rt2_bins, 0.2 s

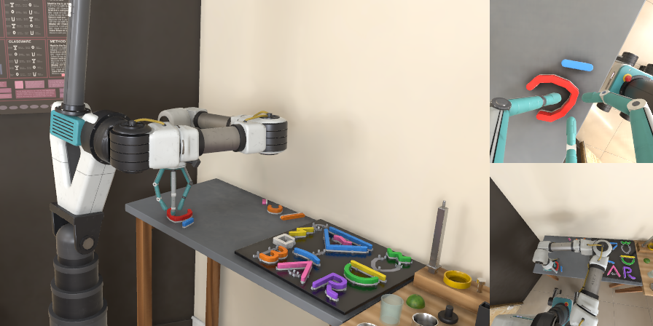R 375 38 41, 0 0 -100, -99 11 0, 37, tips 0 -25 199, 22 13 200, -22 12 199. Base. Camera -766 -1399 833, 67 66 -32, 71 -70 5

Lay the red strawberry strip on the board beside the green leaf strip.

0 128 128 126 128 128 128 201 128 128 128 128 128 128 128 128 128 128 128 128
